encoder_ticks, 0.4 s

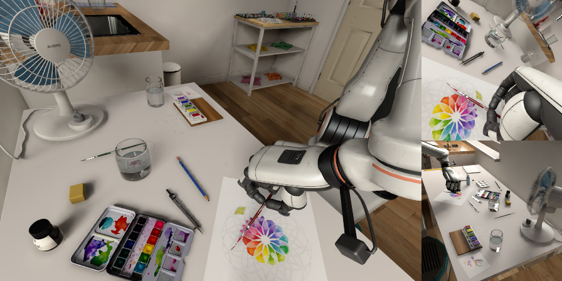R joints -32 -4 120 -66 100 74, 423 80 41, -19 -8 -98, 40 -91 0, 0, tips 24 56 155, 27 77 156, 9 64 89, -15 61 80, -31 57 74. Torso joints 241. Base. Camera 686 247 436, -41 -66 -63, -87 48 7
1682,2004,3413,1299,3189,2886,0,24,56,155,27,77,156,9,64,89,-15,61,80,-31,57,74,241,0,0,2048

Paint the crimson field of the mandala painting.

1683,2011,3403,1297,3193,2881,0,26,61,152,28,72,153,9,64,89,-14,61,80,-31,56,75,241,0,0,2048
